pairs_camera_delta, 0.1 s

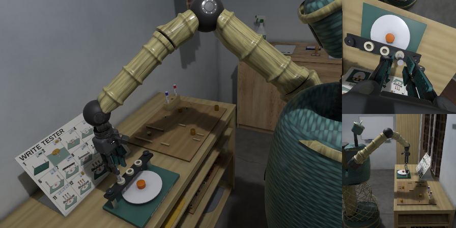R -206 191 895, 15 84 52, -51 51 -69, 31. Base. Camera 794, -13 -84 -53

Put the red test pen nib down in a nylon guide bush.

position x=+8 y=-38 z=+16 rotation rx=-0.1 ry=+0.0 rz=-0.1 | base forward=+0 left=+0 turn_left=+0.0
